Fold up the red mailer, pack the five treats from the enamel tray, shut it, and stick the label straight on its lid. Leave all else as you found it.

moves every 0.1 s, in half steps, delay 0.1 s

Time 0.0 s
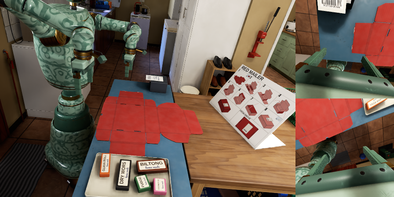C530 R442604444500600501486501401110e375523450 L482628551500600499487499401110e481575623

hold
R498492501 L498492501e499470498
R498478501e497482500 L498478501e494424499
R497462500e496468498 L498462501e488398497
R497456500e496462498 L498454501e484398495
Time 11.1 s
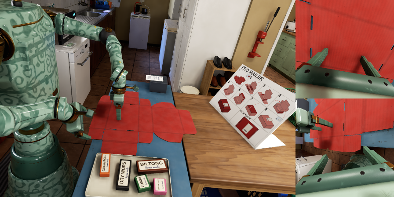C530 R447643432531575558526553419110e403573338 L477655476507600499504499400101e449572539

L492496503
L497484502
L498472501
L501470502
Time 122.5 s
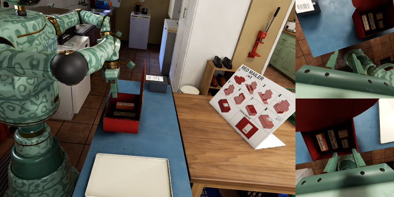C530 R473612455514599500501500400045e448554384 L455605539526593474450490414040e393561606

R499462498e491450504 L499462498e497468500
R498464501e491456504 L499466498e497472500
R498470501e495460504 L500470500e498478501
R500478500e497468502 L500476500e497480500
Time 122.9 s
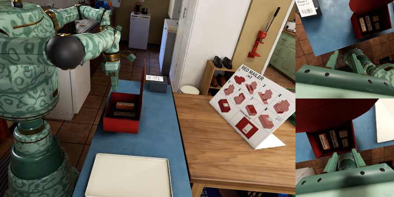C530 R473604455514599500501500400045e446544385 L455597539526593474450490414040e393555606

R500472500e494464502 L500472500e499478498
R499468498e494460502 L500468500e499476498
R499464498e492454503 L499464498e499472498
R500460500e492448503 L499462498e499468498
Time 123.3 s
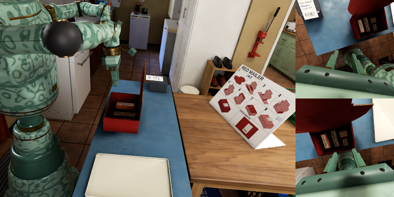C530 R473598455514599500501500400045e445535385 L455591538526593474450490414040e393549606

R500464500e494448505 L500464500e499468498
R500474500e494456505 L500474500e498470497
R500486500e496470505 L500486500e499488498
Re498484501 Le500504503
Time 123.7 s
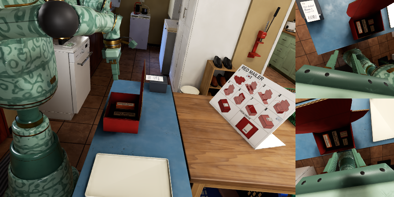C530 R473593455514599500501500400045e444526387 L455585539526593474450490414040e393544605

L500500500498500501500
hold
hold
R499498496500498500500 L502500499499502498500
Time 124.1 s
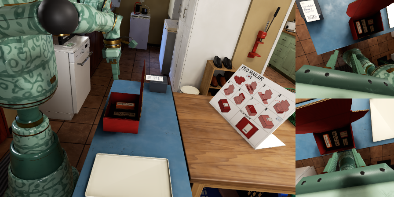C530 R473593455514599500501500400045e444525387 L455585539525593474450489414040e393545605

R504496485504484499500 L514510499498512497500
R510492470508466497500 L532524499494526495503
R517488448511446495500 L550540498490540493500
R519486434515432494500 L566550499486552491500
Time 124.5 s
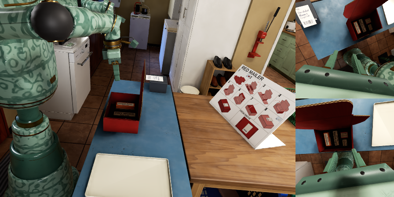C530 R475591448516598509526505404045e440530376 L462591539522591465434487426043e395547605

R520484429517426493500 L570554498485556489500
R521484430517424493500 L570554498483556487500
R522484435517424493500 L575546490482556486500
R525484442516424491500 L579536480482552486500
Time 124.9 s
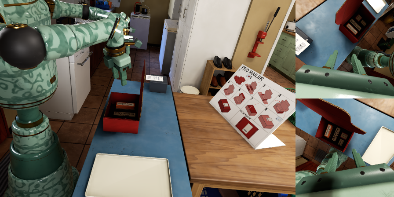C530 R480587433510595530575513435045e431540359 L478602538510584446408487462043e407556598

R540480466518426487500 L579516460485544486500
R559478497521428485500 L578496444487536485500
R579476537522434482500 L576484435488530487500
R588476567522446482500 L571484434489526488500
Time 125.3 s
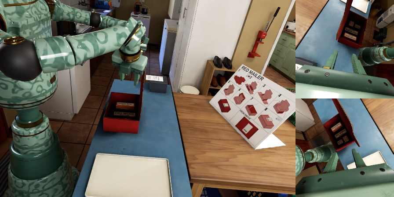C530 R493583432499588547598509485045e435546364 L495603527500577436401494492043e426562582

R570488573515466487500 L552492442493516493500
R541502559507486493500 L532500455498506497500
R516502533 L513500473
R503498510
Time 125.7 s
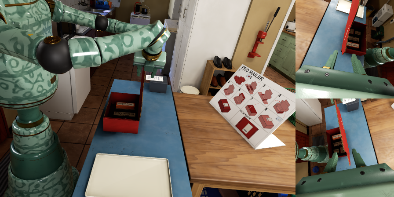C530 R504582444495584554600505502045e443547380 L504602517497574433400496500043e434562570

hold
R500500503499500498500
R500502503499500498494 L500500497499500498496
R500510510 L500508490
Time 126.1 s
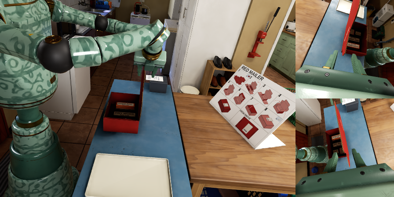C530 R504582444496585553600504502039e443547380 L504602517498574433400497500041e434563570

R502522516498500501485 L500520480500500500483e507502490
R502536523 L503532470
R503542528500500500488 L504538465501500502487
R502534523 L502532472
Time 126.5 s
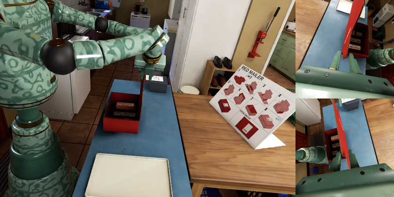C530 R505589449495585553600504502012e445551384 L504609511497574433400496500011e436565566

R499518513500502500488 L500518483500500500488
R497506507
R498504504 L496504495
L499504496
